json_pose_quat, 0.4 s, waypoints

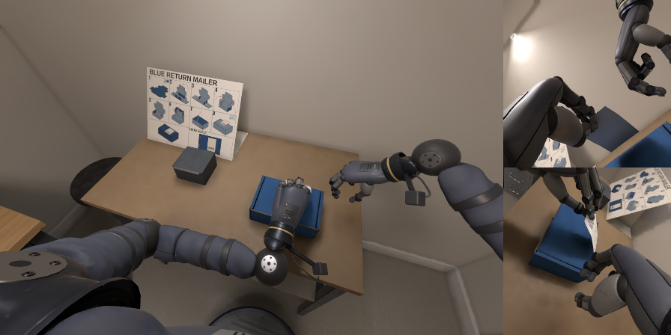R 505 -136 130, 0 0 -100, 20 98 0, 26, tips 15 27 124, 23 67 125, 6 67 126, -10 40 67, -22 39 60. L 473 -3 167, 90 4 -44, -44 15 -88, 0, tips 16 -35 123, 23 -45 124, 6 -43 123, -11 -43 56, -22 -42 51. Base. Head 17 49. Camera 124 23 613, 63 20 -75, 30 -96 0
{"right": {"position": [0.505, -0.136, 0.130], "rotation": [0.001, -0.100, -0.995, 0.000], "gripper": 0.026, "thumb": [0.015, 0.027, 0.124], "index": [0.023, 0.067, 0.125], "middle": [0.006, 0.067, 0.126], "ring": [-0.010, 0.040, 0.067], "little": [-0.022, 0.039, 0.060]}, "left": {"position": [0.473, -0.003, 0.167], "rotation": [0.412, -0.559, 0.638, -0.332], "gripper": 0.000, "thumb": [0.016, -0.035, 0.123], "index": [0.023, -0.045, 0.124], "middle": [0.006, -0.043, 0.123], "ring": [-0.011, -0.043, 0.056], "little": [-0.022, -0.042, 0.051]}, "base": [0.000, 0.000, 0.000], "head": [0.301, 0.852]}

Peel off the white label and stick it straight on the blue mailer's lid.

{"right": {"position": [0.516, -0.086, 0.122], "rotation": [0.003, -0.093, -0.996, 0.001], "thumb": [0.015, 0.026, 0.124], "index": [0.024, 0.067, 0.125], "middle": [0.006, 0.067, 0.125], "little": [-0.021, 0.039, 0.060]}, "left": {"position": [0.457, -0.002, 0.137], "thumb": [0.018, -0.069, 0.105], "index": [0.016, -0.027, 0.113], "middle": [0.003, -0.026, 0.110], "ring": [-0.011, -0.043, 0.055], "little": [-0.021, -0.041, 0.051]}}
